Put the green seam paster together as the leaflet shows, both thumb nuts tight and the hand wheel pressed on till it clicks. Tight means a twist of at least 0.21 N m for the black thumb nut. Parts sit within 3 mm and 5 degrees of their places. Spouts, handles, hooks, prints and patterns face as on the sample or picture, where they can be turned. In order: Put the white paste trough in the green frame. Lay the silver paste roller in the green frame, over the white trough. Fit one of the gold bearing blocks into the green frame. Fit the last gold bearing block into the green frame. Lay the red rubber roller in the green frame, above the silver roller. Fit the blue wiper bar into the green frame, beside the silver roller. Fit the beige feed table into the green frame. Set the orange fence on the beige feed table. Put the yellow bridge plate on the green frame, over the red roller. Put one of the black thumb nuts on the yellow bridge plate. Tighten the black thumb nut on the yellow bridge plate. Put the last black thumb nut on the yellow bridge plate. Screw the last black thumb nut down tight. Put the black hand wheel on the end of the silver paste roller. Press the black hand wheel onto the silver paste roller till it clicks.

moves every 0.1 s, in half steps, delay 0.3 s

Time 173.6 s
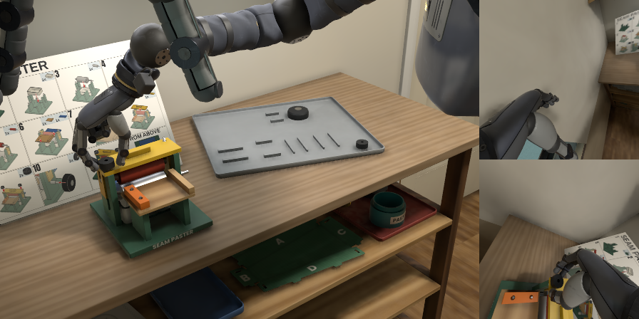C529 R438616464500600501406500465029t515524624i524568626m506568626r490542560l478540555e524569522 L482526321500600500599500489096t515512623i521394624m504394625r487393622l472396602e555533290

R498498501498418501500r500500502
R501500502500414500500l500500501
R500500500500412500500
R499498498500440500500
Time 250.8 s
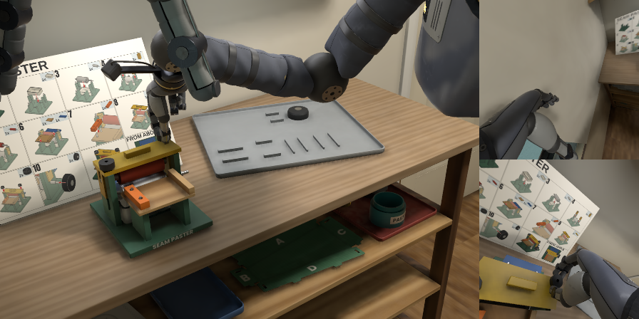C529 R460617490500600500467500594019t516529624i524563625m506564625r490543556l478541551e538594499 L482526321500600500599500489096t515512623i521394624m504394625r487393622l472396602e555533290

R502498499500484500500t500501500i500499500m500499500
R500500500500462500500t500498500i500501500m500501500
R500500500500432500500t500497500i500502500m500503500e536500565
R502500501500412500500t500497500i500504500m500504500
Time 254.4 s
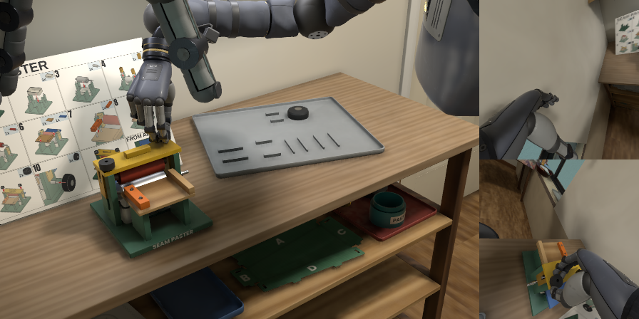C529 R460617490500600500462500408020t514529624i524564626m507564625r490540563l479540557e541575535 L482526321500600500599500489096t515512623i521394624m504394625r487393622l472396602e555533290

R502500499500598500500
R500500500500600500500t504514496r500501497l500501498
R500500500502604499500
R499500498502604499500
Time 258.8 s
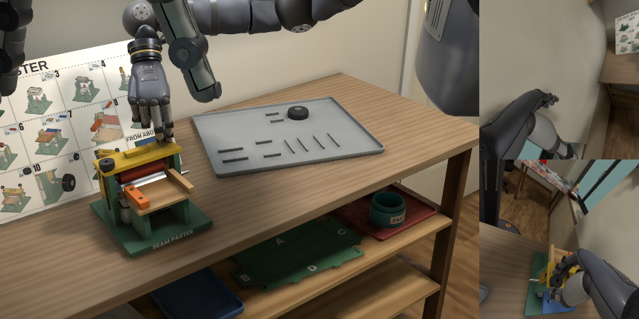C529 R460617490500600500510500401022t515526625i525563626m507564626r490540566l479539559e530569530 L482526320500600500599500489096t515512623i521394624m504394625r487393622l472396602e555533290

R501500502500602500500t502512497i499493499m499493498r500500497l501501497
R500500500500600500500t501510497i499493498r500500497e561528519
R500500500500600500500t502512497i499492498m500492497l501500497e550542493
R500500500500600500500t502514496i498492497r500500497l500500498
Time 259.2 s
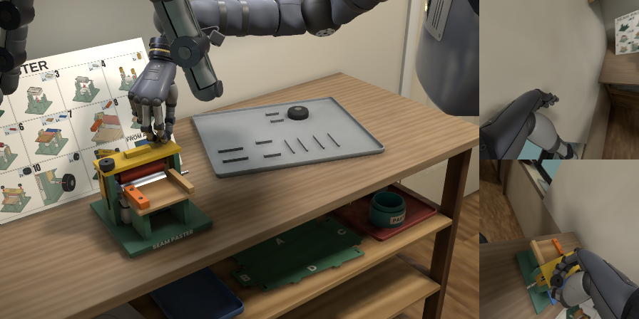C529 R460617490501600500438500422020t515529624i524563626m506564625r490540562l479539557e544574538 L482526320500600500599500489096t515512623i521394624m504394625r487393622l472396602e555533290

R500500500500602500500l500500498
R500500500502604499500r500501497l500500498
R501500502502606499500l500501498
R501500502502606499500
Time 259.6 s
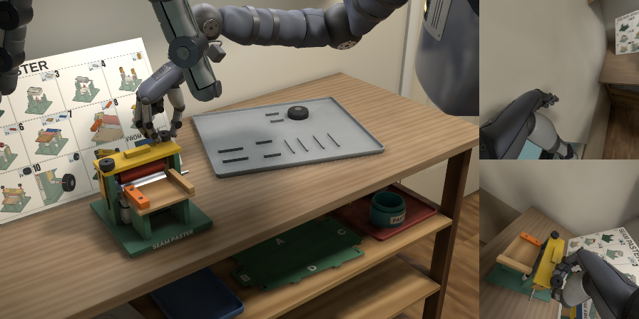C529 R460617490500600499403500476019t515529624i524562625m506564625r490540560l479539554e552583535 L482526320500600500599500489096t515512623i521394624m504394625r487393622l472396602e555533290

R501500502502606499500r500501498l500501499
R501498502502604499500
R501498502501604498500t501510498i499494499m500494498l500501499
R502498499501602498500r499501499e441498414
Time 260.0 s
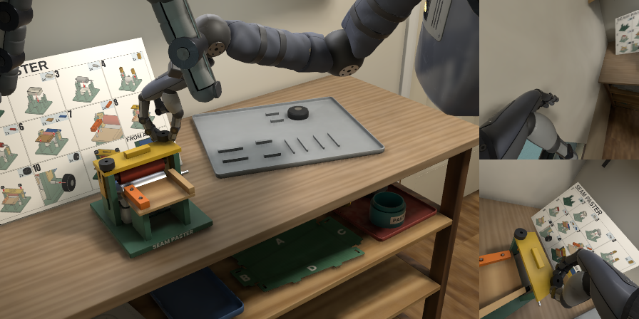C529 R460617490500600499415500552019t515529624i524562625m506564625r490541557l479540552e548593518 L482526320500600500599500489096t515512623i521394624m504394625r487393622l472396602e555533290

R502498499502570499500i499495499m500495498l500501499
Rt501511497i499494498m499494497r499502499
R502498499500504500500t501510497
Rr500501500 L504498501
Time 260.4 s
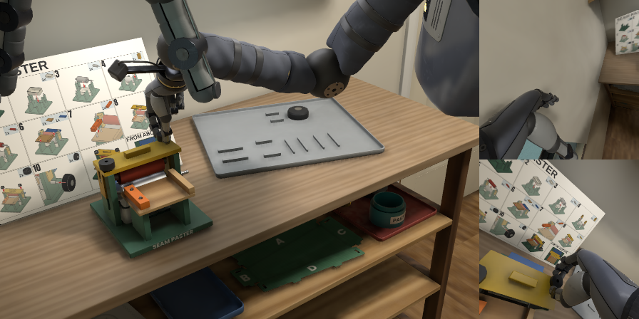C529 R459617490500600500467500594020t515528624i524562626m507564625r490542556l478542551e537593501 L481526320500600500599500489096t515512623i521394624m504394625r487393622l472396602e555533290

Rm500495498
R502500499500488500500t500504499i500498499m500498499
R502500499500476500500t500499500i500501500m500501500
R502500501500448500500t500498500i500502500m500502500e526500549
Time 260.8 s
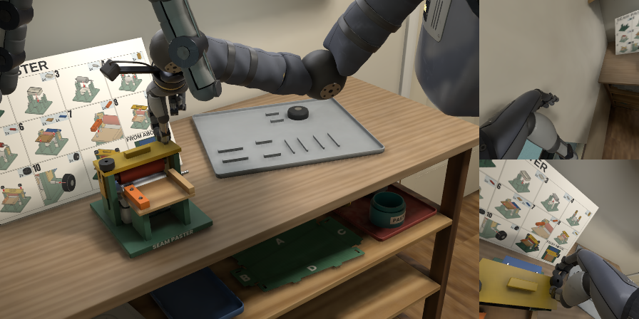C529 R459617490500600500468500595020t516528624i524562626m506564625r490543556l478542551e537593500 L482526320500600500599500489096t515512623i521394624m504394625r487393622l472396602e555533290

R501500502500420500500t499497500i500503500m500503500
R502500501500404500500t499496500i500503500m500504500
R502500499500400500500m500502500e546480591
R502500499498400501500t500499500i500503500m500501500r500499502l500499501
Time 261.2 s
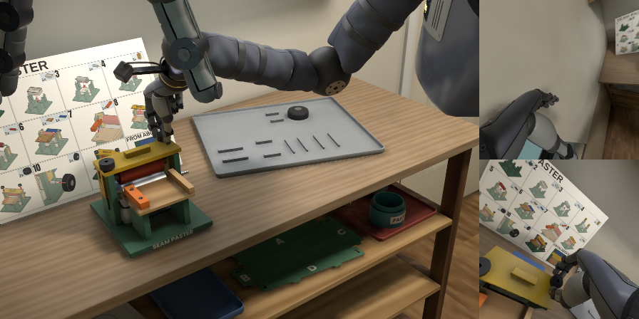C529 R460617490500600500437500577025t516526624i524565626m506566625r490543556l478542551e542593510 L482526320500600500599500489096t515512623i521394624m504394625r487393622l472396602e555533290

R500500500498400501500t500501500r500498506l501497503
R500498500498400501500r500499504l500499504
R501498502498400501500i499500500r500497504l501499503
R499498502498402501500r500498504l500501504
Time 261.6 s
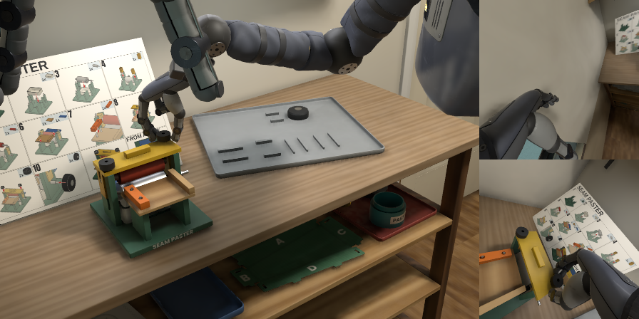C529 R460617490500600501401500514030t515524624i524569626m506568625r490542558l478541552e551588528 L482526320500600500599500489096t515512623i521394624m504394625r487393622l472396602e555533290

R499498502498402501500l501499504
R499498502498400501500l501499504
R498498501498400501500r500500502
R498498501498402501500
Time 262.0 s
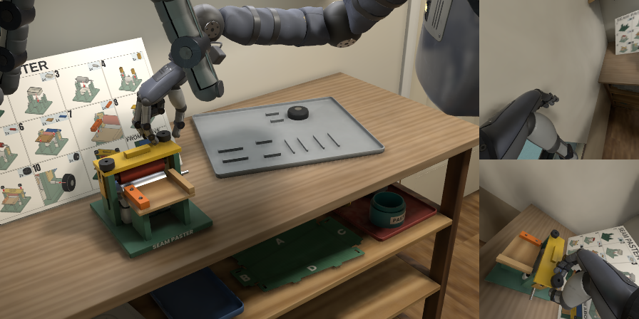C529 R460617490501600501423501436029t515525624i523569626m506568625r490540564l478540558e550577539 L482526320500600500599500489096t515512623i521394624m504394625r487393622l472396602e555533290

R498498501498402501500r500501501
R498498499498400501500r500501501
R498498499500404500500
R500498500500434500500 L500500500
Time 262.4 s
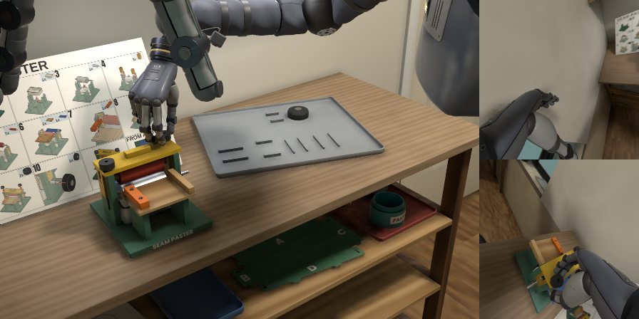C529 R460617491500600501478501403029t515525624i523569626m506568625r490540565l479539559e537572535 L482526320500600500599500489096t515512623i521394624m504394625r487393622l472396602e555533290

hold
R501500502500496500500
R501500502
Rt500502500i500497500m500498500
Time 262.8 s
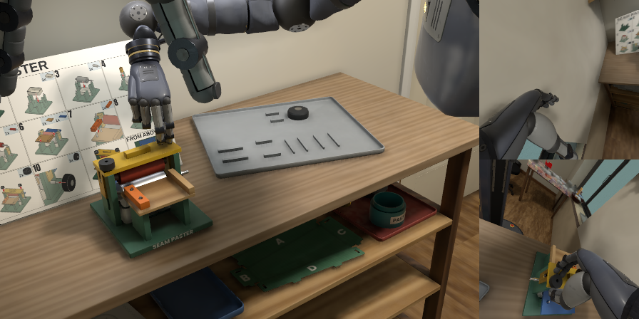C529 R460617490500600500526500403029t515525624i523569626m506568625r490540566l479539559e526568527 L481526320500600500599500489096t515512623i521394624m504394625r487393622l472396602e555533290

Rt500504500i500494500m500495500
R500500500502504499500i500494500
R500500500500508500500t499504500i500494500m500495500
R501500502500512500500t500501500i500498500m500499500
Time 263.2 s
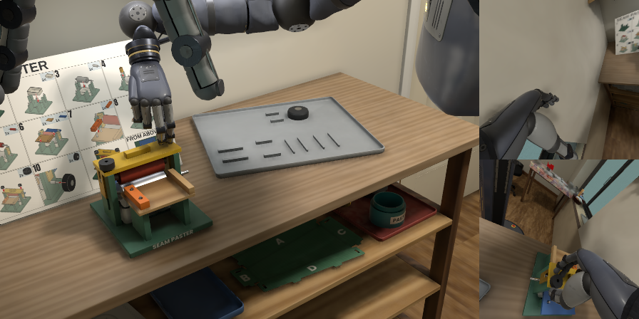C529 R460617490500600500525500403023t516527624i523565626m506565625r490540566l479539559e526568527 L482526320500600500599500489096t515512623i521394624m504394625r487393622l472396602e555533290

R501500502500530500500t500507498i500496498m500497498r500500499l500500499
R501502502500552500500t502513496i499493497m500494497r500500497l500500497
R501500502500576500500t502516495i499492497m500493497l501500497
R501500502500596500500r500500497
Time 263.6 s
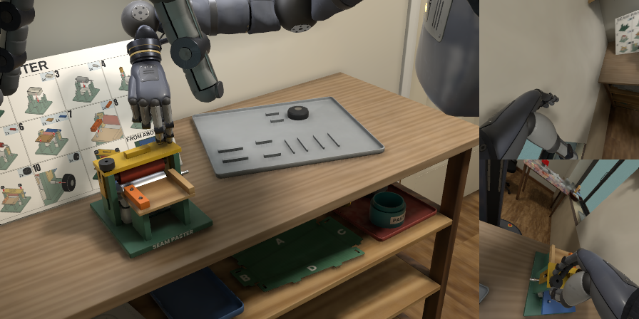C529 R460617490500600500508500400021t514528624i524563626m506564625r490540566l479539559e529569529 L482526320500600500599500489096t515512623i521394624m504394625r487393622l472396602e555533290

R502500499500602500500t502514496m500492497r500500497l501501497
R502500499500602500500i498491497e565530519
R500500500500600500500t503514496r500500497e555542497
R500500500501600502500r500500497l500500498
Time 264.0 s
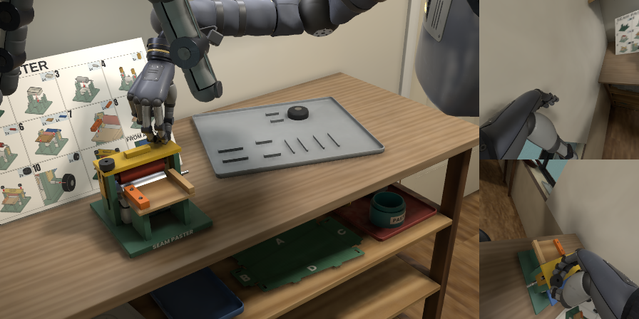C529 R460617490501600500450501414019t514529624i524563625m506564625r490540562l479539556e543574538 L482526320500600500599500489096t515512623i521394624m504394625r487393622l472396602e555533290

R502500499501602502500
R502498499500604500500
R500500500499606498500t503514496r500501498l500501498
R499500498502608499500
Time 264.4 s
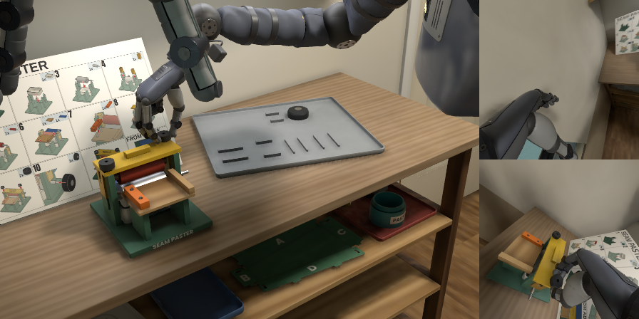C529 R460617490500600500402500481019t515529624i524563625m506564625r490540559l479540553e552583535 L482526320500600500599500489096t515512623i521394624m504394625r487393622l472396602e555533290

R499498498502608499500
R500498500501606498500t503514496r499501499l500501499
R500498500501606498500
R499498498501606498500e440498409
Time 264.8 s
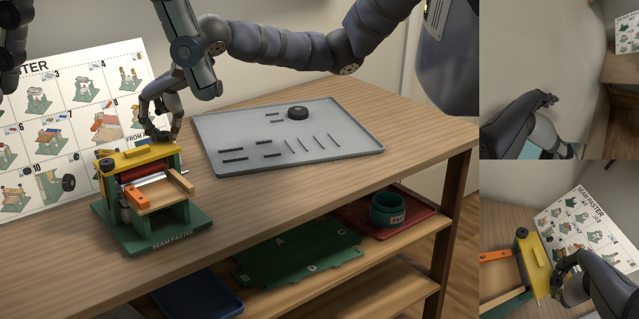C529 R460617490499600499418500557019t515529624i524563625m506564625r490541557l479541551e548592519 L482526320500600500599500489096t515512623i521394624m504394625r487393622l472396602e555533290

R501498498502578499500t502515496i498492498m500494498r500502499
R501498498502536499500
hold
Rt502510498i499494498m500495498
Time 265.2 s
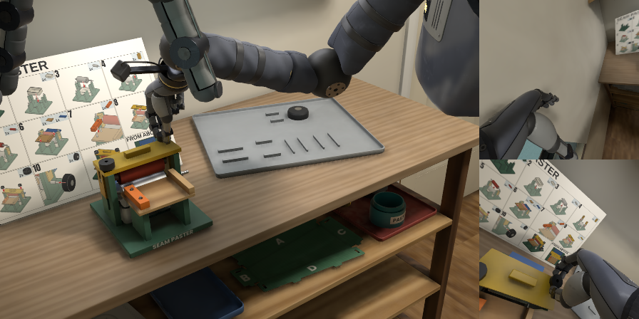C529 R460617490499600500466500594020t516529624i524563625m506564625r490542556l478542551e538594501 L482526320500600500599500489096t515512623i521394624m504394625r487393622l472396602e555533290

hold
hold
hold
R501498496
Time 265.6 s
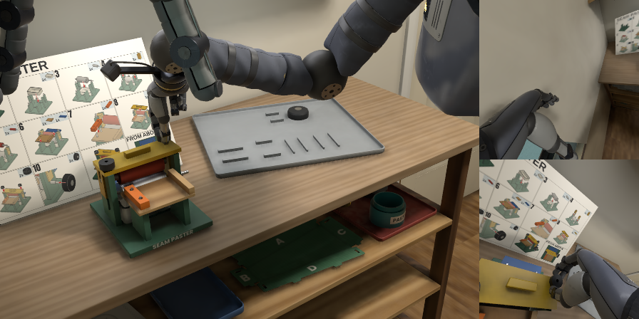C529 R460617490500600500470500595020t516529624i524564625m506564625r490543556l478542550e537593500 L482526321500600500599500489096t515512623i521394624m504394625r487393622l472396602e555533290

hold
Rt502510497i498492498
Rt502512497m499493498
Rt502513496i498491497m499492497
R499498498500498500500t501510497i499493498m500494498
R499498498500488500500t500503499i500498499m501498499
R497498497500470500500t500499500i500501500m501501500e510500530
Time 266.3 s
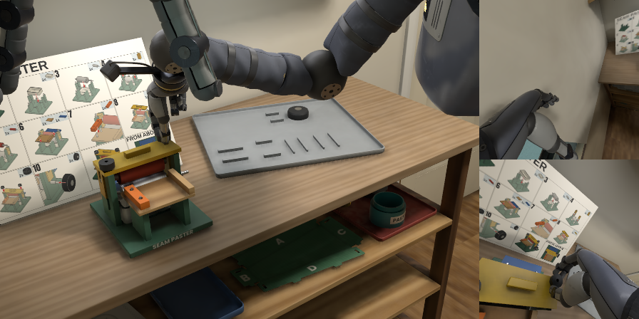C529 R460617490500600500470500595020t516530624i524564626m506564625r490543556l478542550e537593500 L482526321500600500599500489096t515512623i521394624m504394625r487393622l472396602e555533290

R497498497500440500500t500498500i500503500m500503500
R499498498498412501500t500496500i500504500m500503500
R504500499498402499500t500495500i500506500m500504500
R504500501500400500500r500499502l500499501e546476591
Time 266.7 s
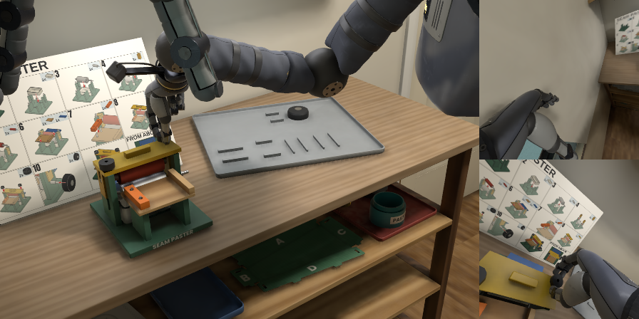C529 R459617490500600501447499585023t516528624i524565626m506567626r490543556l478542550e540594506 L482526320500600500599500489096t515512623i521394624m504394625r487393622l472396602e555533290

R502500501500400500500r500498506l500498505
R502500501498400501500r500498504l500498504
R502500499498400501500t499500501r500498507l501499506
R501500502498400501500r500499505
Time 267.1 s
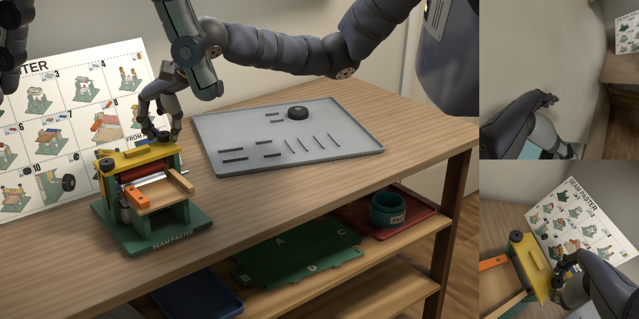C529 R460617489501600501402500517032t516523624i524571626m506571626r490541559l478540553e549589525 L482526321500600500599500489096t515512623i521394624m504394625r487393622l472396602e555533290

R501500504498400499500t499500500l501500504
R501500504498400499500r500500502
R499498504498400501500
R499498504498400501500
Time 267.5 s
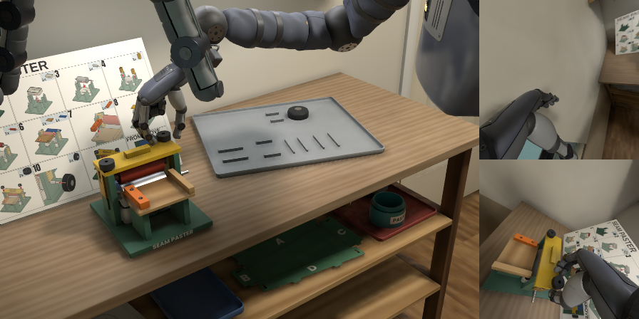C529 R460617489501600501416501445032t515523625i524571626m506571626r490540565l479539559e550579538 L482526321500600500599500489096t515512623i521394624m504394625r487393622l472396602e555533290

R501500502498400501500
R500500500498400501500
R498498501500400500500
R499498502500410500500
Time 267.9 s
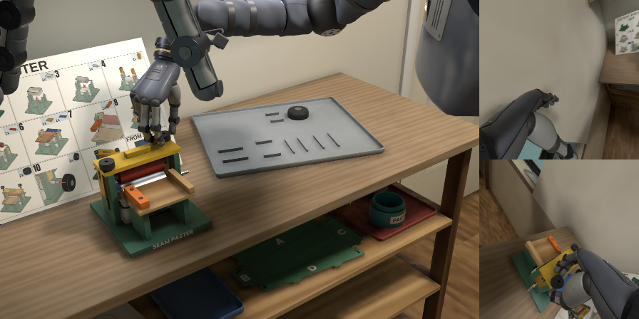C529 R460617490500600501467501405033t515523624i524571626m506571626r490540566l479539559e540573536 L482526321500600500599500489096t515512623i521394624m504394625r487393622l472396602e555533290

R501498502500446500500
R500500500500482500500
hold
R501498502500500500500
